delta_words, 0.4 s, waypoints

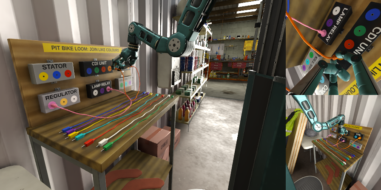R -156 69 840, -72 61 33, -56 -79 25, 20, tips 0 30 106, 14 8 152, -8 5 149. Base. Camera 267, 0 27 96, 100 2 0

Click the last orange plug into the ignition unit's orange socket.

R left 9 away 5 tipaway 0 close 15t500500500i484490490m514492491
